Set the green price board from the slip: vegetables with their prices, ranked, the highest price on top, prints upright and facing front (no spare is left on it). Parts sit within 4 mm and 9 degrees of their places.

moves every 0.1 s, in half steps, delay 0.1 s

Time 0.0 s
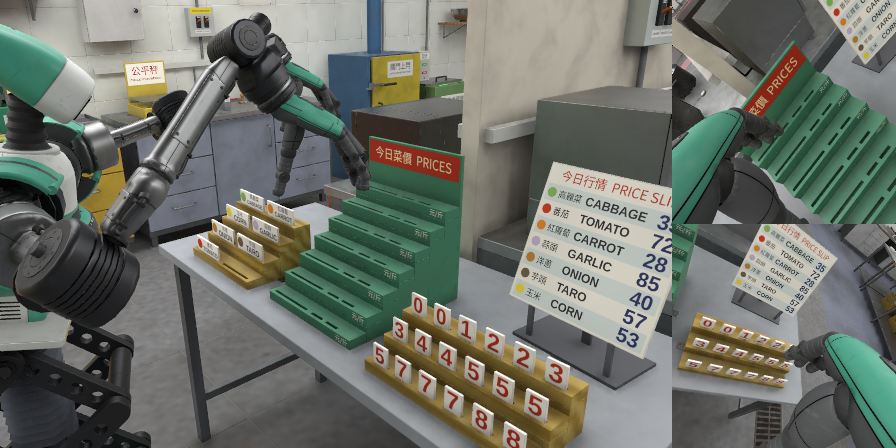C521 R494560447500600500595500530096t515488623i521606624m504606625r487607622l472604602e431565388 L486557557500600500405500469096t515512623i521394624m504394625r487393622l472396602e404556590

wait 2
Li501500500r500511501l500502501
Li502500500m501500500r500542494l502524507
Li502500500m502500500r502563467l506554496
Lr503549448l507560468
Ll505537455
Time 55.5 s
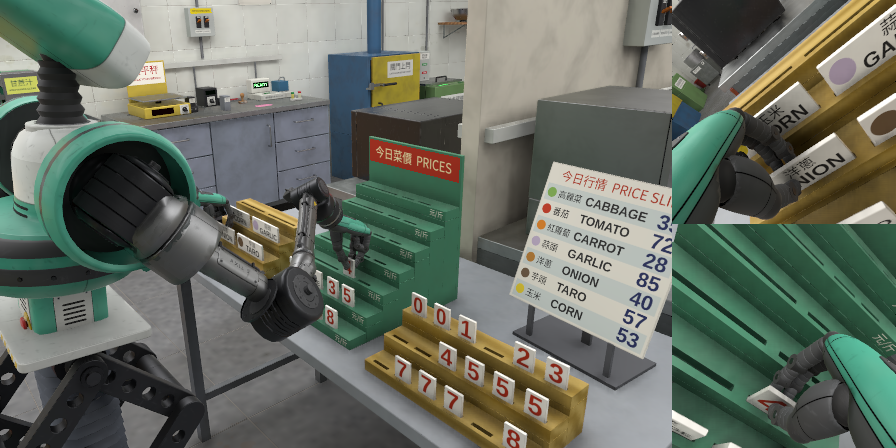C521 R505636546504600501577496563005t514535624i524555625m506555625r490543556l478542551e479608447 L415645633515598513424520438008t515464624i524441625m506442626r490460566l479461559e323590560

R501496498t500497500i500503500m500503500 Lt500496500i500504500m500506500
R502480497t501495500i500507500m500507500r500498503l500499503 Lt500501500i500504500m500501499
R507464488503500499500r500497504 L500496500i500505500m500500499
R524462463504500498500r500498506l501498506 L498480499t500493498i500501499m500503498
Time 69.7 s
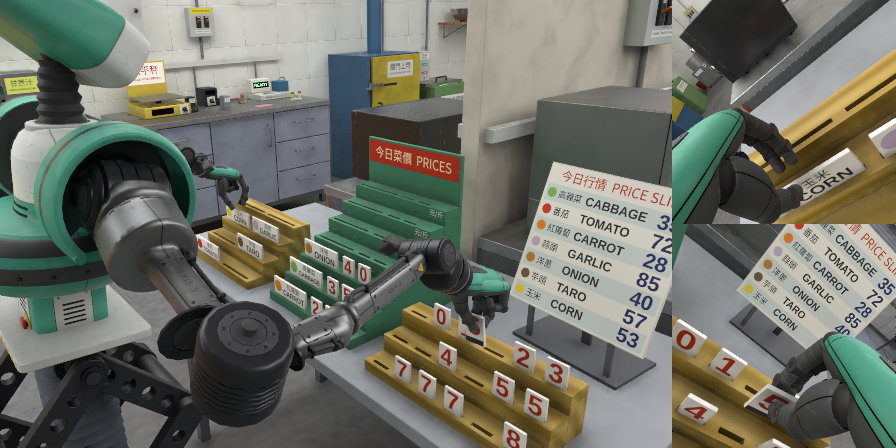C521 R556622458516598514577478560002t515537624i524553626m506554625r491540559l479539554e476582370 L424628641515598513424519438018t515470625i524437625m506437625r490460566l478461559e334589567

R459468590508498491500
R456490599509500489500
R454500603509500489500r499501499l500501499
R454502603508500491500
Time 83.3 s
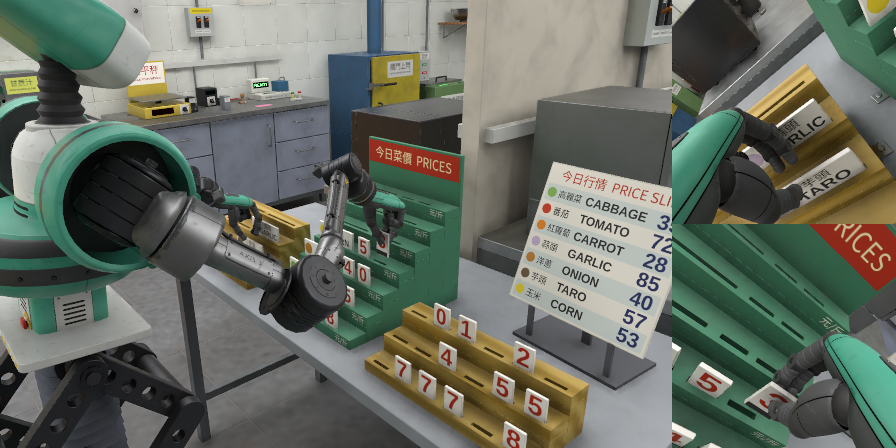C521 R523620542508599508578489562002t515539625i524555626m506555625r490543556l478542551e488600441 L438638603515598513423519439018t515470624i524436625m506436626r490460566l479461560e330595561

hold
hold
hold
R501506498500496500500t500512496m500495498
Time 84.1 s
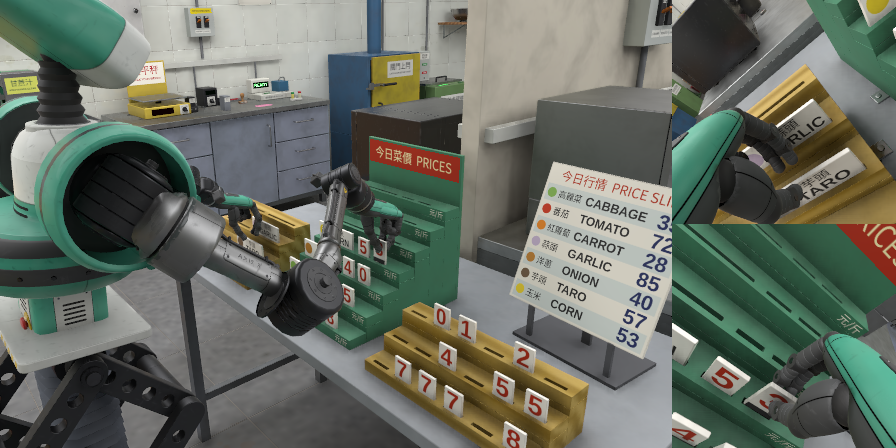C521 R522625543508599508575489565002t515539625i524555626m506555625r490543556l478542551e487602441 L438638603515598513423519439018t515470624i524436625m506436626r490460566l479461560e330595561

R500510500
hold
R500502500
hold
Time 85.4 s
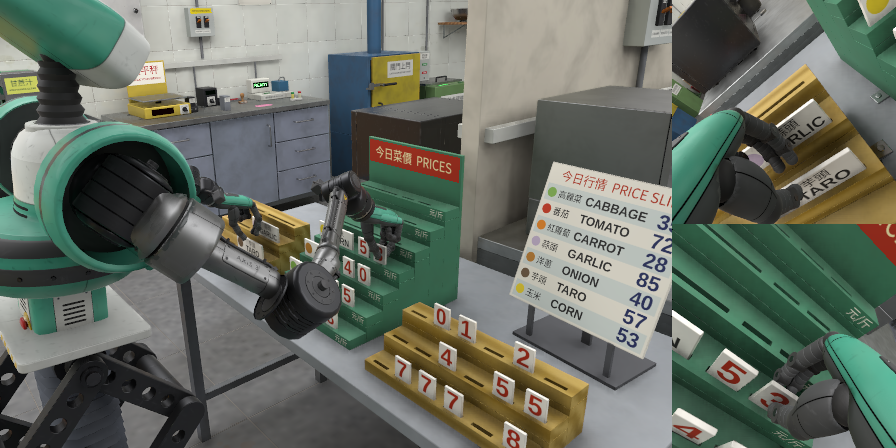C521 R522628543508599508575489565006t515536625i524557625m506557625r490543556l478542551e486603441 L438638603515598513423520439018t515470624i524436625m506436626r490460566l479461560e330595561

R501460494t500494500i500506500m500506500r500499504l500500503
R512448472499500502500l500499503
R525448445497500505500t500498500i500502500r500499507l501497504
R537466420496500507500r500499505l501498504e524486442
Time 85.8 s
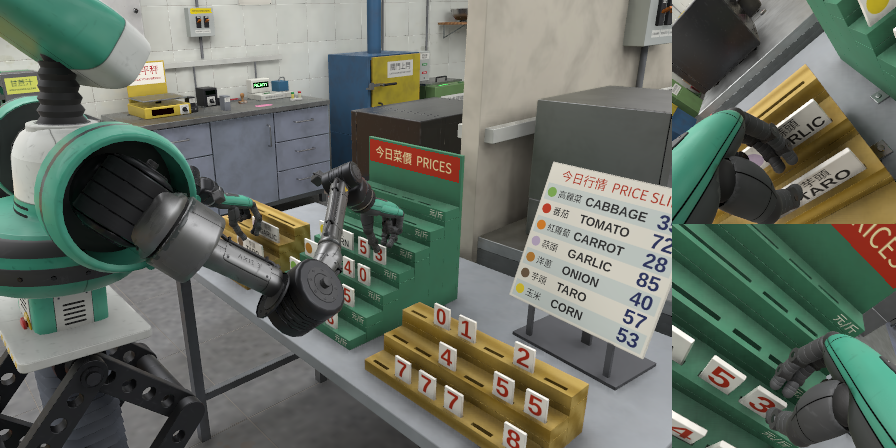C521 R523622541507599508575489565018t515531625i524563625m506563625r490542559l478541554e487602440 L438638603515598513423519439018t515470624i524436625m506436626r490460566l479461560e330595561

R544492405493500508500r500499505l501499503e519490428
R545508399494502506500r500500502e511494421
R544514401494502506500l500500502
R544514401r500500501
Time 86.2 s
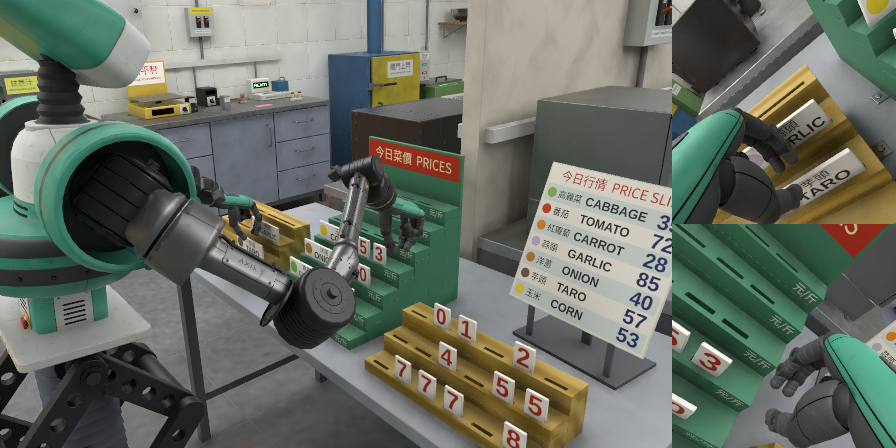C521 R531618523503600505576495565019t515530625i524564625m506564625r490540565l479539558e491600427 L438638603515598513423520439018t515470624i524436625m506436626r490460566l479461560e330595561

R544514401497500505500
R544514401
R544514401499502502500
R542514400499502497500
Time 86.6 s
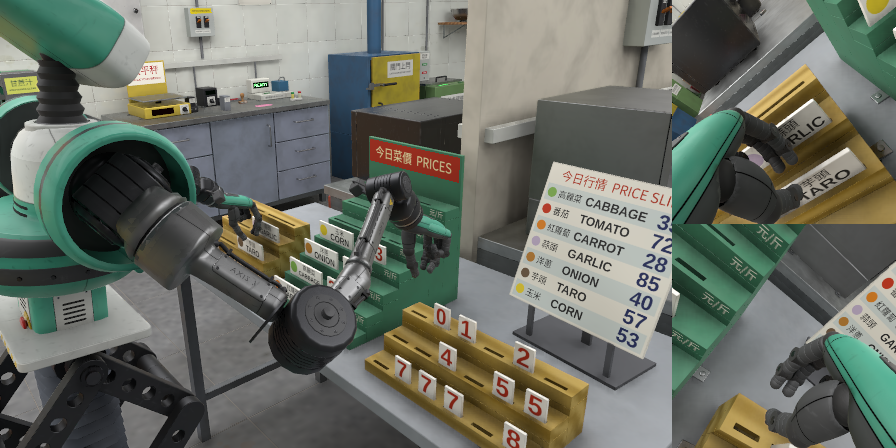C521 R540621502500600503576498565019t515530625i524564625m506564625r490540566l478539559e491598410 L438638603515598513423519439018t515470624i524436625m506436626r490460566l479461560e330595561

R542514400
R542514400502500497500
R543514398506502494500
R543514398507502492500
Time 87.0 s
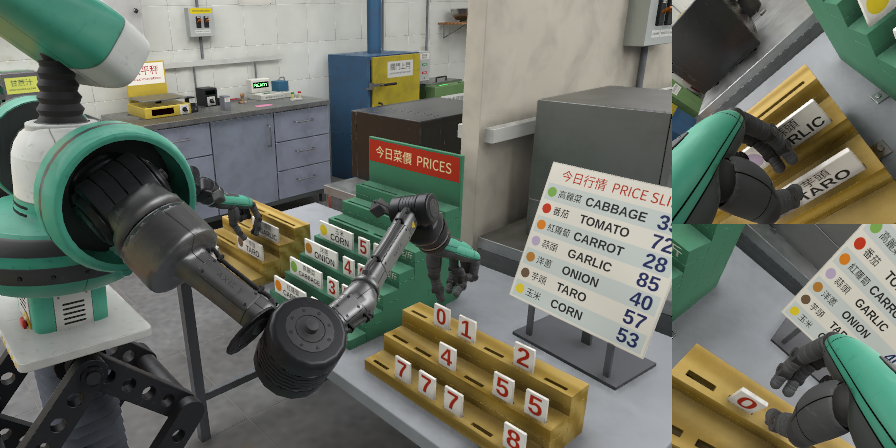C521 R550624482502600503577497564019t515530625i524564625m506564625r490540566l478539559e488593393 L438638603515598513423520439018t515470624i524436625m506436626r490460566l479461560e330595561

R543514398505502491500
R542514400506502490500
R540516403508500491500
R537528408508500491500
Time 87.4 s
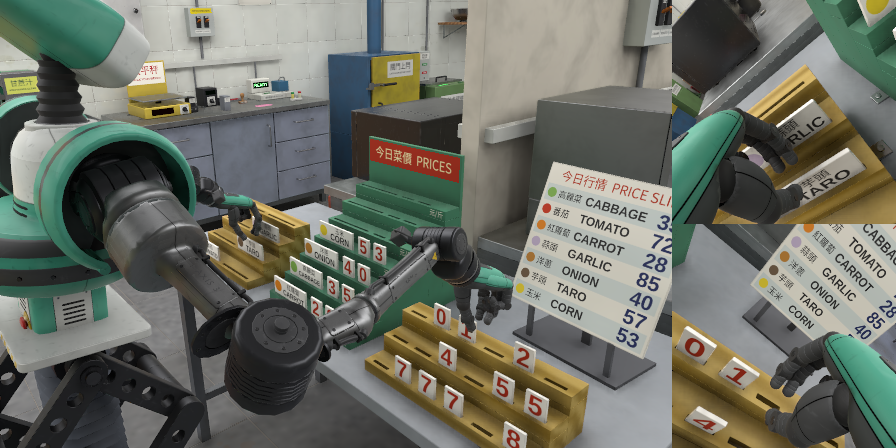C521 R559627461508599508577489563019t515530625i524564625m506564625r490540566l478539559e482585377 L438638603515598513423520439018t515470624i524436625m506436626r490460566l479461560e330595561

R532540417506502490500
R521548445504502493500
R512546472
R504530493
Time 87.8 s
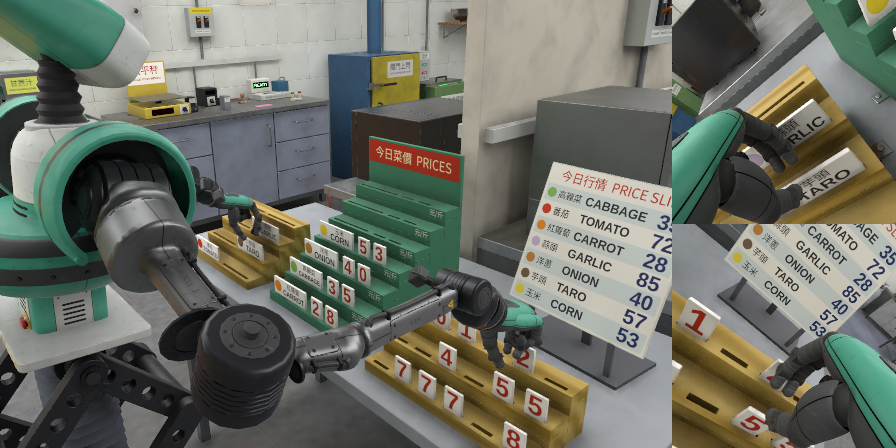C521 R566635445514598513576481562019t515530625i524564625m506564625r490540566l478539559e476584371 L438638603515598513423520439018t515470624i524436625m506436626r490460566l479461560e330595561

R501512498
hold
hold
R498514499
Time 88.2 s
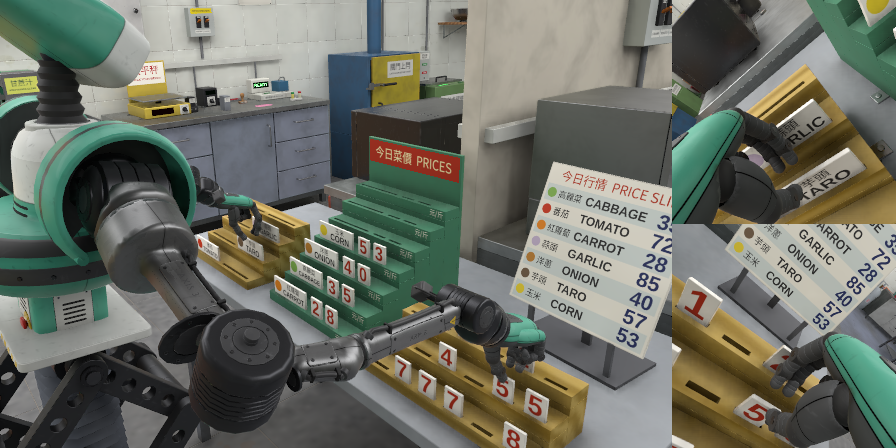C521 R566638444514598513576481562019t515530625i524564625m506564625r490540566l478539559e476585371 L438638603515598513423519439018t515470624i524436625m506436626r490460566l479461560e330595561

R497528501t500504500i500497500m500497500
R499536502t500507500i500495500m500495500
R500534500i500495500m500495500
R500520500t500506500i500494500m500495500
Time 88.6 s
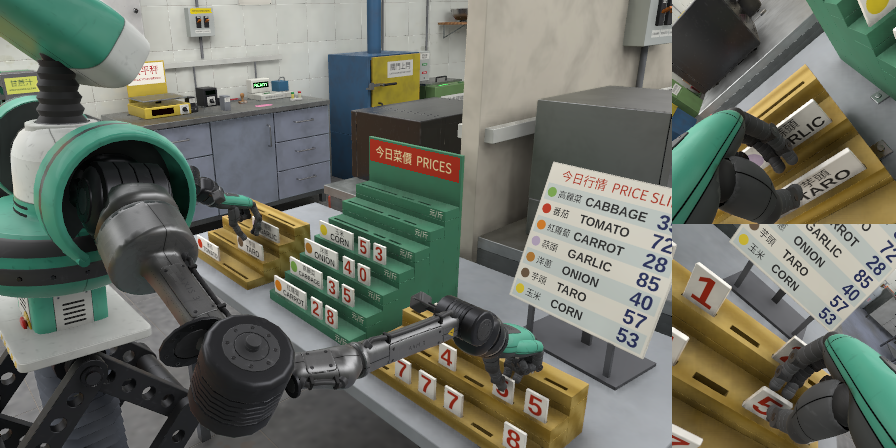C521 R566644444514598513576481562010t515535625i524560626m506560625r490540566l478539559e475587372 L438638603515598513423519439018t515470624i524436625m506436626r490460566l479461560e330595561

Rt500506500i500494500m500495500
Rt500506500i500494500m500495500
Rt500505498i499498499m500499499
Rt501509497i498497498m500497498r500500499l500500499
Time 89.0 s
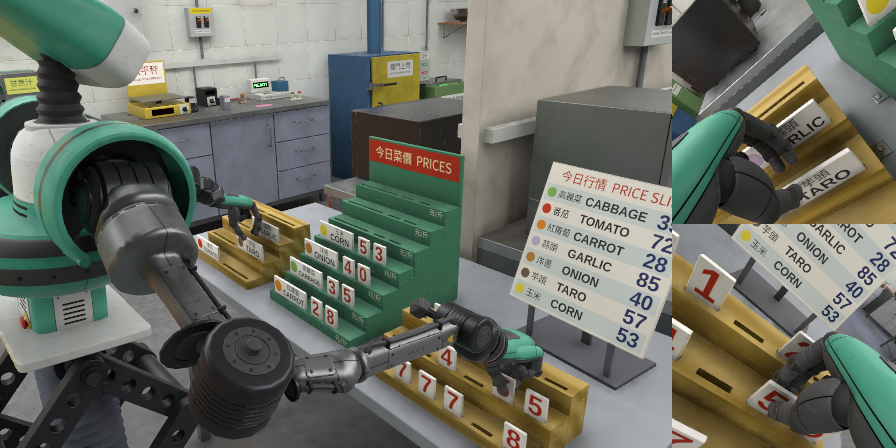C521 R566646444514598513576481562003t515537626i525555626m506556626r490540566l478539559e475589373 L438638603515598513423520439018t515470624i524436625m506436626r490460566l479461560e330595561

R500498500t502514495i498495498m500496497r500500497l501500497
R500480500t502514495i499494498m499494497
R500458500r500500497l501501497
R500434500i499493497r500500497
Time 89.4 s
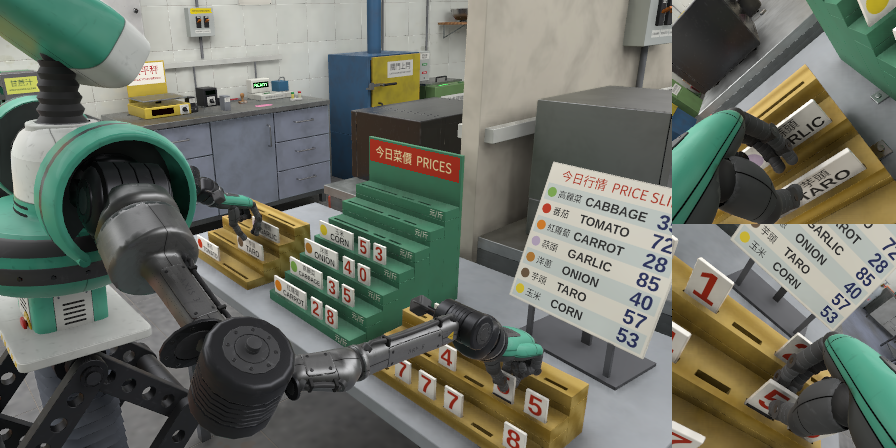C521 R566643444514598513577481561002t515539625i524556626m506556625r490540563l479539557e475588372 L438638603515598513423519439018t515470624i524436625m506436626r490460566l479461560e330595561

R498418503r500500497l501501498
R493404517501500498500i498494498r500500497l500500498
R486402536503500495500
R476420565507500492500r500501497l500500498e513480501
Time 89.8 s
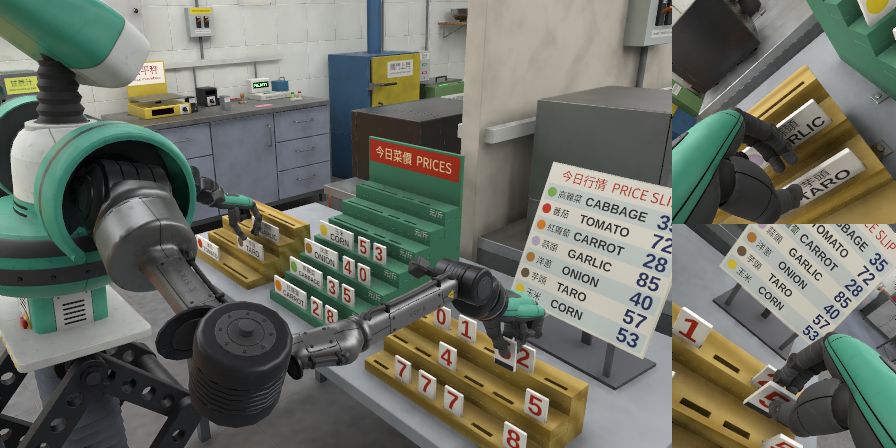C521 R565626446516598514576479561002t515539625i524556626m506556625r490540560l479540554e476582370 L438638603515598513423520439018t515470624i524436625m506436626r490460566l479461560e330595561

R467446588508500491500e520486509
R461470602508500491500e523504520
R459482606508500491500m500495498r499501498l500501499e522528534
R460488609507498492500e520552549
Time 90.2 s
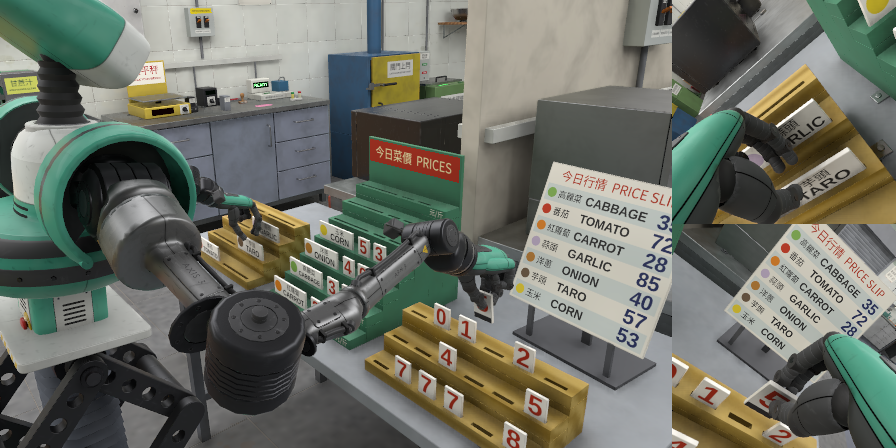C521 R559616464522596518575472560002t515539625i523556626m506556625r490541558l479540552e479580372 L438638603515598513423519439018t515470624i524436625m506436626r490460566l479461560e330595561

R460488609507498492500e519564562
R459488610506500494500
R459488610505500496500t501513496r500501499l500501499
R459486610
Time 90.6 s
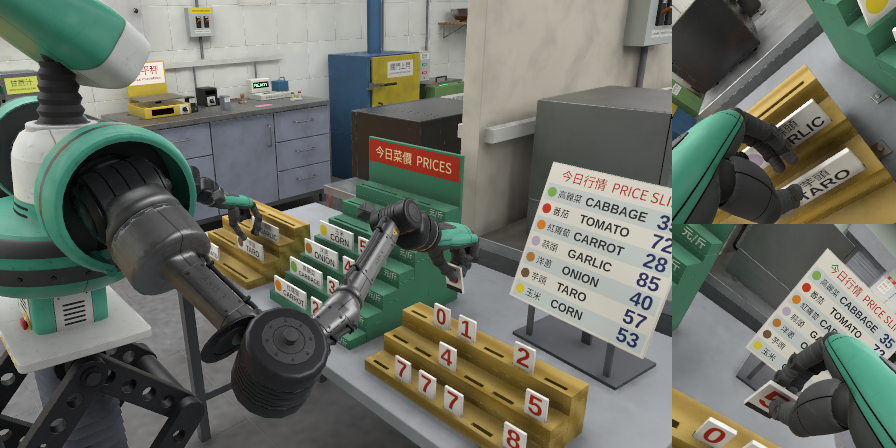C521 R550614487526594522573466559002t515539625i523556626m506556625r490542556l478541551e484592384 L438638603515598513423519439018t515470624i524436625m506436626r490460566l479461560e330595561

R460488609
R462488610499500502500
R462486610498500503500
R461484611497500505500
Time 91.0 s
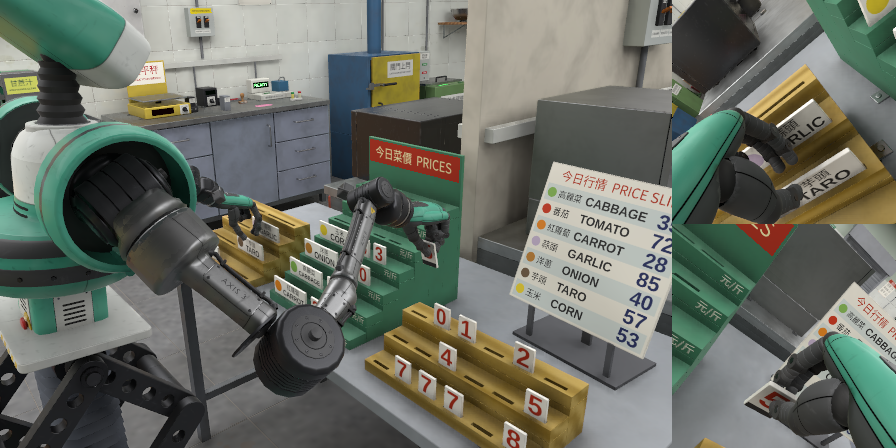C521 R542611509526594522573466559002t514539625i523555626m506556625r490543556l478542550e487602405 L438638603515598513423519439018t515470624i524436625m506436626r490460566l479461560e330595561

R462486610494500506500
R462486610492498509500
R462486610491498511500
R462486610490500513500
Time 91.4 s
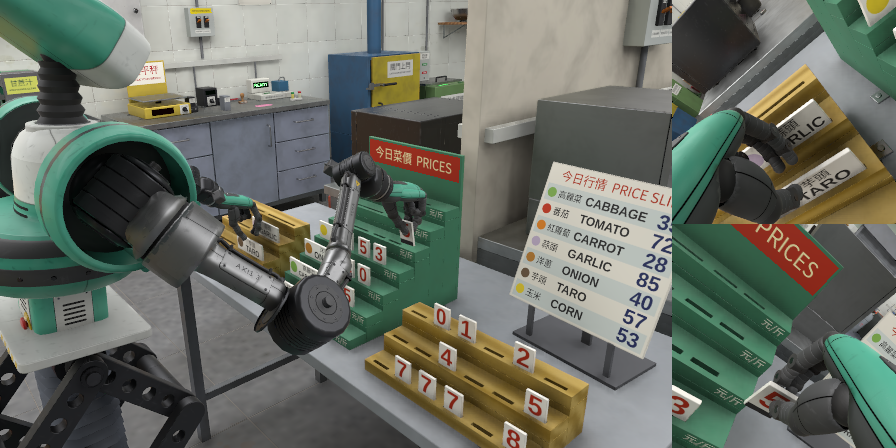C521 R534608532520596518575473561002t514539625i523555626m506556625r490543556l478542550e489603429 L438638603515598513423519439018t515470624i524436625m506436626r490460566l479461560e330595561

R462488610490500513500
R464498606490500513500e484454607
R467512596490500513500e481454593
R478528566495500509500
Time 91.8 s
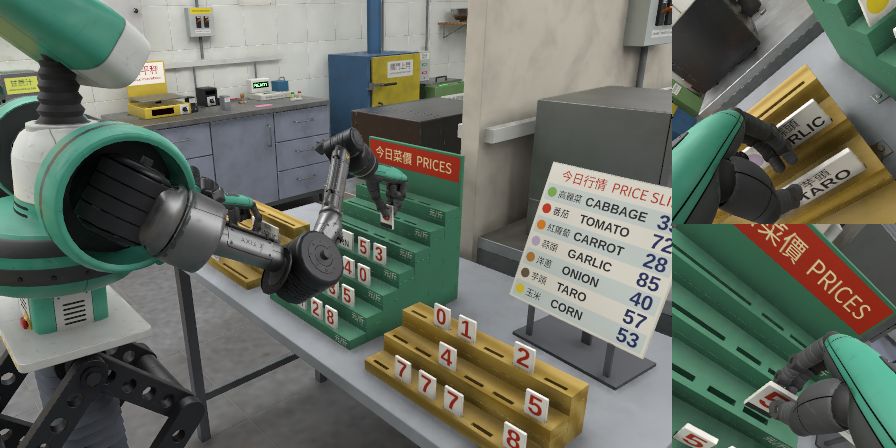C521 R526607554511599510577485562002t514539625i523556626m506556625r490543556l478542550e487595453 L438638603515598513423519439018t515470624i524436625m506436626r490460566l479461560e330595561

R490540533497500505500
R499532509
hold
hold
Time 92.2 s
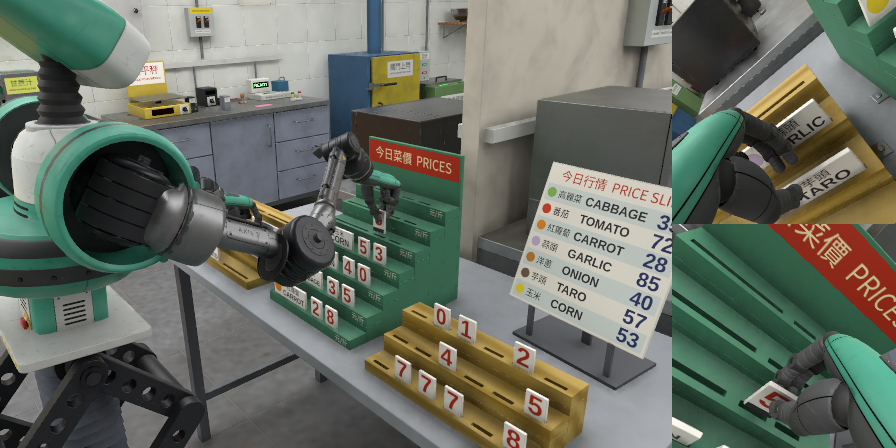C521 R523613561508599507577490563002t514539625i523556626m506556625r490543556l478542550e484592462 L438638603515598513423519439018t515470624i524436625m506436626r490460566l479461560e330595561

hold
R500502500503502499500 L500514500501498498500
R499506497505504499500 L500528500
R499508497507506500500 L500536500
